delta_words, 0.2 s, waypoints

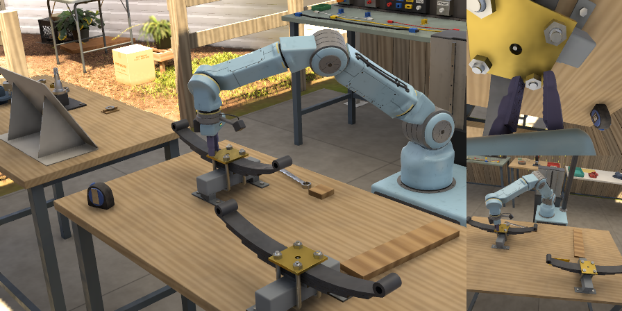R -107 698 1785, 0 100 0, -28 0 -96, 25. Camera 824, -3 37 93, 100 7 0

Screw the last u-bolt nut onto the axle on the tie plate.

R right 5 away 1 ccw 27
